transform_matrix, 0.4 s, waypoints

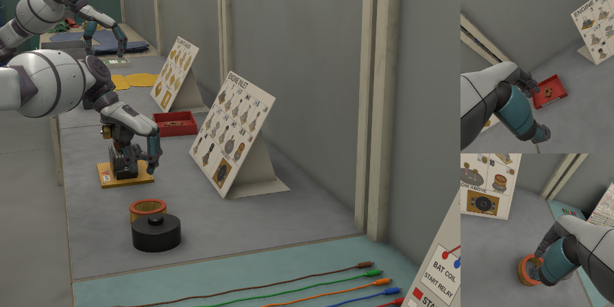R 598 -401 128, -2 0 -100, 81 -59 -1, 10, tips 22 36 153, 23 80 155, 9 54 93. L 614 337 305, 0 0 -100, -100 5 0, 80, tips 21 -8 153, 34 -108 155, 9 -108 154. Base. Camera 382 -1827 628, 28 91 -31, 95 -31 -3
right matrix: 0.588 0.809 -0.016 0.598 0.809 -0.588 -0.003 -0.401 -0.012 -0.011 -1.000 0.128; gripper: 0.010; thumb: 0.022 0.036 0.153; index: 0.023 0.080 0.155; middle: 0.009 0.054 0.093
left matrix: -0.049 -0.999 -0.003 0.614 -0.999 0.049 0.002 0.337 -0.002 0.003 -1.000 0.305; gripper: 0.080; thumb: 0.021 -0.008 0.153; index: 0.034 -0.108 0.155; middle: 0.009 -0.108 0.154
base: 0.000 0.000 0.000

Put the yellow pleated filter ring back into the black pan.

right matrix: 0.060 0.998 -0.003 0.599 0.998 -0.060 0.005 -0.439 0.004 -0.004 -1.000 0.099
left matrix: -0.049 -0.999 -0.005 0.615 -0.999 0.049 0.004 0.337 -0.004 0.005 -1.000 0.305; index: 0.034 -0.108 0.154
